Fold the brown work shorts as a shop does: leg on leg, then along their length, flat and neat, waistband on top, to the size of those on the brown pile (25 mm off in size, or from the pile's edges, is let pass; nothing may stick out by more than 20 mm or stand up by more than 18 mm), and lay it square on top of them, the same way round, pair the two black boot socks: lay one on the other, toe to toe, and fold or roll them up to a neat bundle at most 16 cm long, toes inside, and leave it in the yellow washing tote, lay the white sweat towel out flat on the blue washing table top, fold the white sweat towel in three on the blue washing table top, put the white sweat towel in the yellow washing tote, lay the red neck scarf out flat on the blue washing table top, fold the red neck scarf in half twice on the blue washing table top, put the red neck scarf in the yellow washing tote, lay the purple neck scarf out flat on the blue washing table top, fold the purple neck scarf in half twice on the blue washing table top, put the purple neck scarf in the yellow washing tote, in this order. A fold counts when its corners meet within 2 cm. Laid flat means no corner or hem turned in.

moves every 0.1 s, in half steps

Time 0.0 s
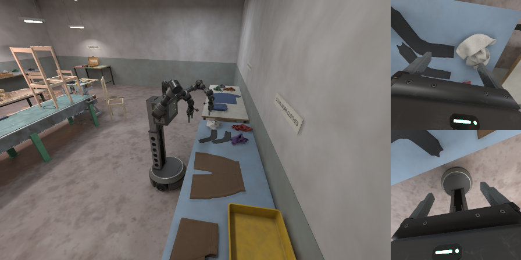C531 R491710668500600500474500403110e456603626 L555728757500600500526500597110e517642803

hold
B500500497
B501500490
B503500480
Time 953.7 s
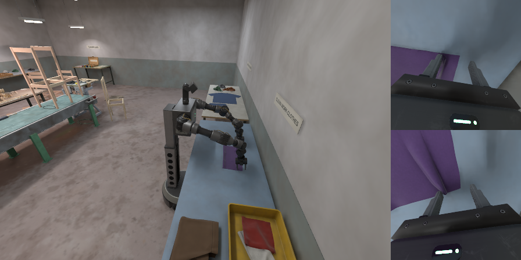C531 R622788553516599497597484482063e563686536 L640788650516599497597483482059e587687685

R484488503500500500486e499478484 L486484502500500498487
R479488507e497480480 L480486501500500500500
R472492513500500500491e497490480 L472492500500500502491
R467496523500500502500e496494486 L464496492
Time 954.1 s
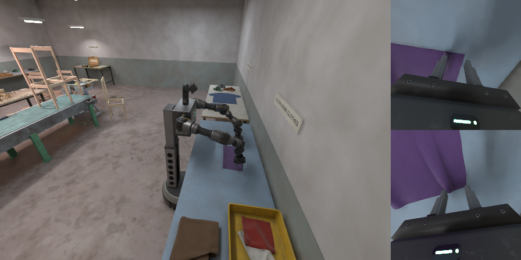C531 R618786555516599497597483482042e563682532 L636785651516599497597483482042e588684690

R467500532500500502492e499496496 L460498480500500502492e501486506
R472502541500500502500 L459500472
R475502545500500502491 L458502466500500502491
R477502546500500502500 L460504464501500504500
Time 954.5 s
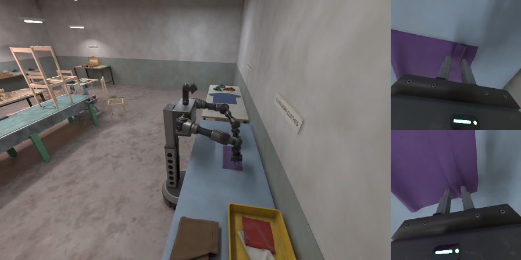C531 R612786563515599497597485482025e563682533 L627785645515599497597485482025e589682690

R480502550501500504491 L463504459501500504491
R486502549 L467504459
R487506547500500502495 L471506460500500502496
R492512540 L480512465
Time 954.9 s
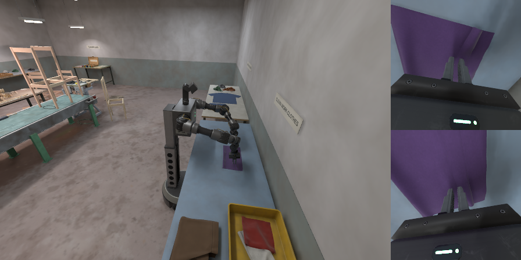C531 R609787573513599497597486482010e564683538 L621787636513599497597486482012e588684684

R497520531 L488518474
R500520522 L491522479
R500518514 L494518487
R500512510 L498512490
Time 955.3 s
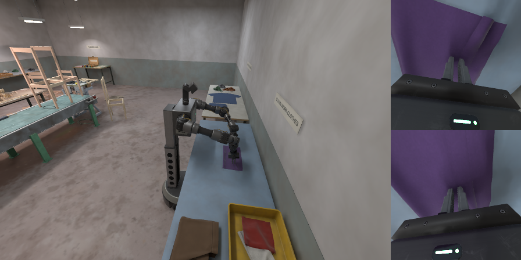C531 R609791577513599497597486482010e565687542 L619791633513599497597487482012e587687680

R501508506500500500503 L499506494500500500503
L500504498
hold
R498502500500500500496 L500500500500500500495
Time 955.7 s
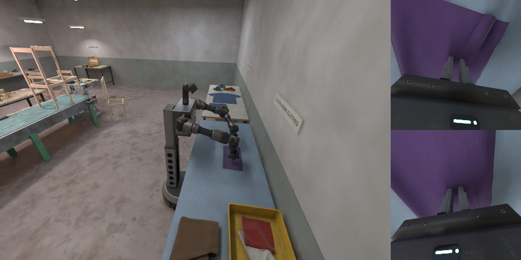C531 R609791578513599497597486482013e565688543 L619791632513599498597487482015e586688679

hold
hold
R500500500
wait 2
R500502500 L500502500
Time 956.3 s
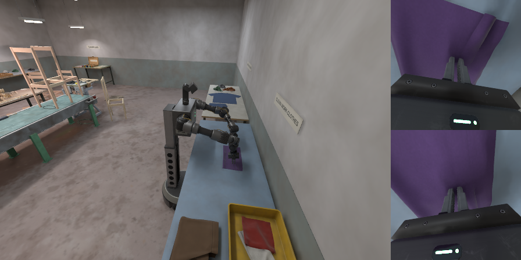C531 R609791578513599497597487482009e565688543 L619791632513599498597487482009e586688679

hold
R500504500 L498504500
L500506500
L500506500
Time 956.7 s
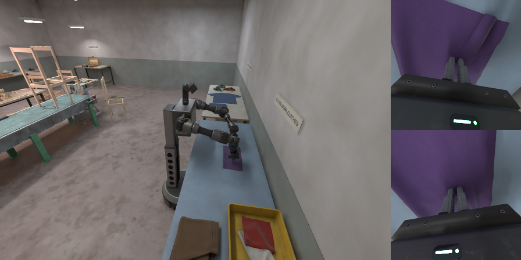C531 R609791578513599497597486482009e565688544 L619791632513599498597486482009e586688679

hold
hold
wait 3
R502506500503500504507 L502506500501500504507
R506508499504500510500 L506508499501500508500
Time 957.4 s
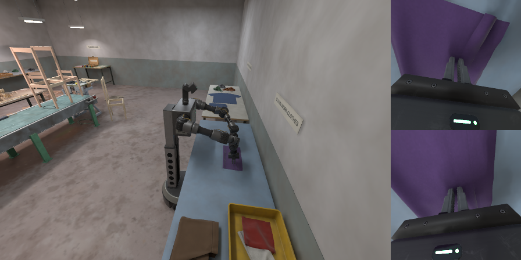C531 R609792578511599498598488482009e565688544 L619792632511599498598488482009e586689678

R510506498504500512514 L508508499502500510514
R510504498502500510500 L510506498502500510500
R508506499501500506508 L508506501501500508508
R510504498501500504500 L510504498
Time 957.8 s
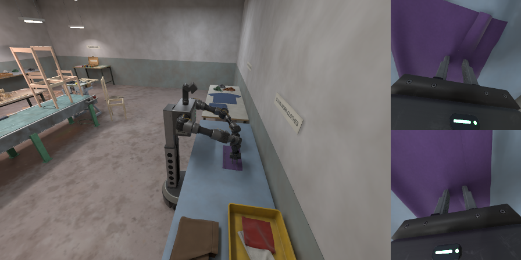C531 R611792578505600499598495482031e566689547 L621792632505600498598495482031e585689674

R508504499500500502507 L508504499502500502507
R510504498500500502500 L510504498
R510504498500500502507 L510504498500500502508
R512504496 L512504500
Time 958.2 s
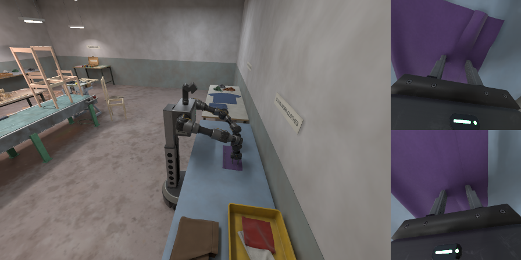C531 R613792577504600500598496482045e566689550 L623792631504600499598496482046e584690670

R510506498500500500508 L510504500500500500507
R510504498500500500500 L510504498
R508504499500500502507 L510504498500500500507
R510504498 L512504498
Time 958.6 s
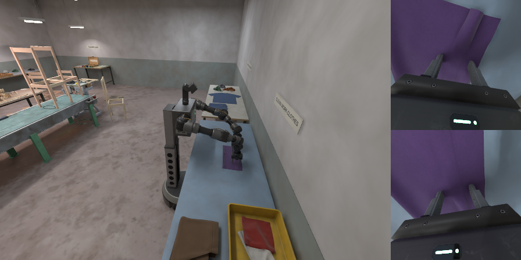C531 R614792577502600500598498482060e566690553 L625792631503600499598497482060e583691668

R510504498500500500507 L510506498500500502508
R512504498 L510506498
R510506498500500500508 L510504498502500500507
R512504496 L512504500
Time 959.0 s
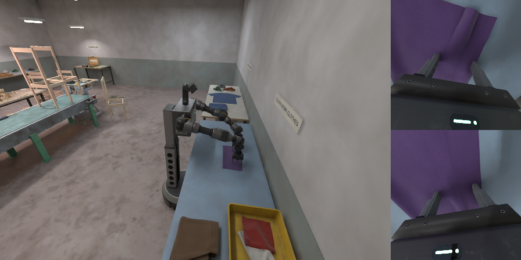C531 R616792577502600500598498482076e566690555 L626792631502600500598498482075e582692664

R510504498500500500507 L510506498500500500507
R512504498 L512506498
R510504498500498498507 L510504498500500498507
R512506498 L512504498
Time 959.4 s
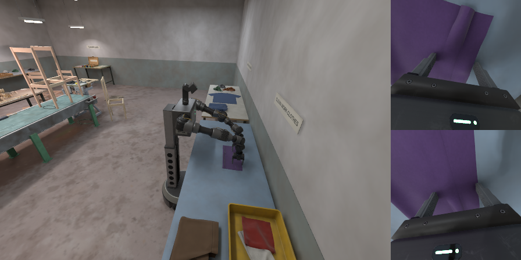C531 R618792576502600501598498482090e566691558 L628792630502600499598498482090e580694660

R508506499500500500500 L510506498
hold
R504504499 L504506499
hold
hold
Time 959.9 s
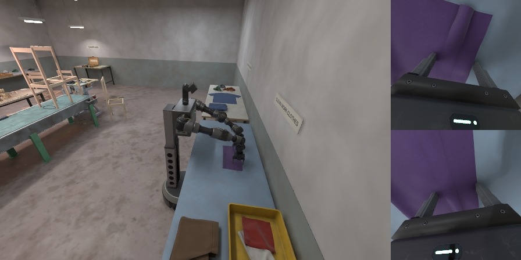C531 R619792576501600501598499482090e566692560 L629792630502600499598498482090e579694659

hold
R502500500499500496500 L504502499
R502496500497500496497 L502498500499500496497
R500490498497500494500 L502492500499500494500
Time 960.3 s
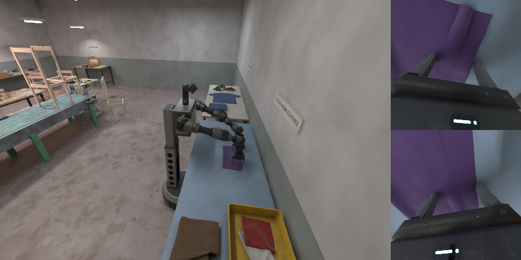C531 R619791576503600500598497482090e566691559 L629791630503600499598497482087e580694660

R496482501497500492480 L498482502499500492480
R489474498498500490500 L491476506498500490500
R481474493498500488476 L483474511498500490477
R471480482498502490500 L477478524499500492500
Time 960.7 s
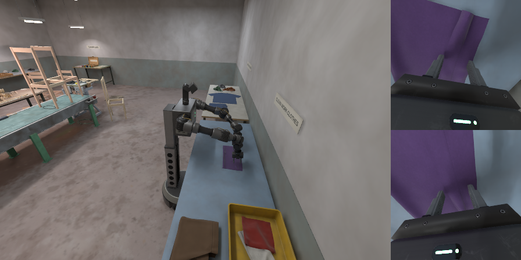C531 R616787575510599498598490482050e566686549 L627787632509600498598490482050e585688672

R462486476499502494472 L473486535499500494472
R458494468500500498500 L472492541499500496500
R461498470500498500475 L472498539500500498474
R467510473500500502500 L477510534501500504500
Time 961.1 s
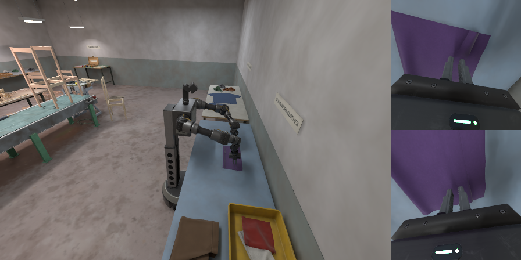C531 R608785569512599497598488482010e564684535 L621785640512599498598488482010e588685686

R475520482501500506495 L482522525501500508495
R484526488501500506500 L488528516
R493524497 L495524507
R498518500 L498518502
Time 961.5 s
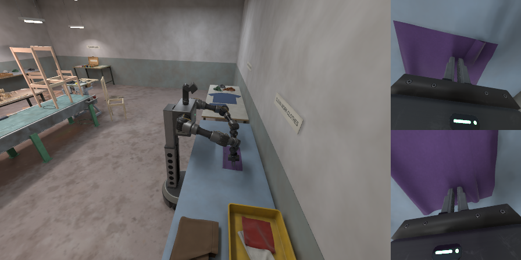C531 R605790567509600498598491482009e562686533 L619790643509600499598491482008e587688688

R498510502 L498510500
R498504500 L498504500
R500502500
hold
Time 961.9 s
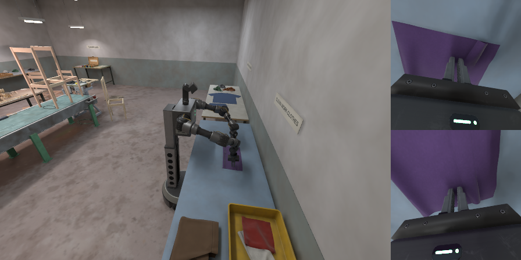C531 R605791567509600498598490482009e562688534 L619791643509600499598491482008e587689688

hold
hold
R498500500 L500500500
R498502500 L500502500
R500504500 L500504500
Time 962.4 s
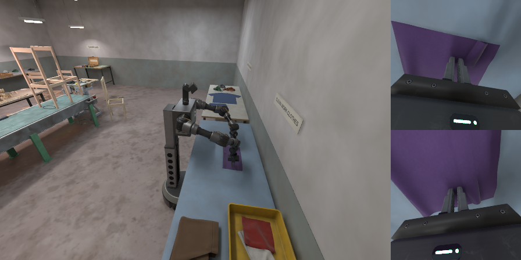C531 R605792567509600498598490482009e562688534 L619792643509600499598491482008e587689688

R502506500 L500506500
L500506500
R500506500
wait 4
R502506500500500502504 L502506500500500502505
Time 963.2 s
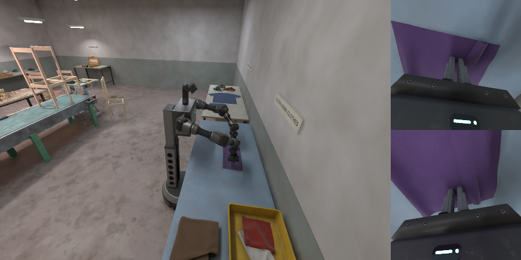C531 R605792567509600498598490482009e562688534 L619792643509600499598491482008e587689688

R504506499503500508500 L504506499501500506500
R506506499504500510510 L506506499501500508511
R506506499 L508506499501500508500
R506506499501500504506 L506506499501500504506
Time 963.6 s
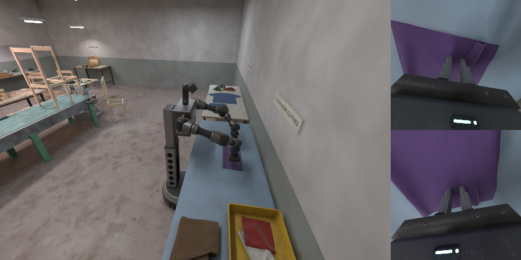C531 R606792567505600500598495482019e563688536 L620792642504600499598496482020e587689685

R508504499 L508504499500500502500
R508504497500500502506 L508504499500500502506
R510504496 L510504498
R508506497500500502506 L508504499500500500506
